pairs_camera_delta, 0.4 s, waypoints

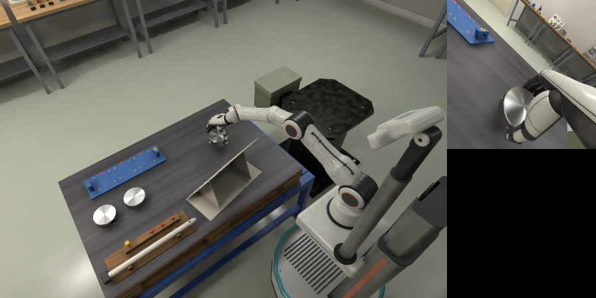R -32 -74 1793, 5 65 76, -75 -48 46, 111, tips 22 2 177, 30 135 178, 5 134 178, -18 130 173, -39 131 154. Base. Camera 1543, -5 -65 -76

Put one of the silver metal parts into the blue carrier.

position x=+40 y=-44 z=-51 rotation rx=-2.2 ry=+5.8 rz=+5.8 grip=-15 thumb thumb_x=+1 thumb_y=+27 thumb_z=+0 index index_x=-1 index_y=-14 index_z=+1 middle middle_x=+0 middle_y=-9 middle_z=+0 ring ring_x=+0 ring_y=+0 ring_z=+0 little little_x=+0 little_y=+2 little_z=+0 | base forward=+0 left=+0 turn_left=+0.0
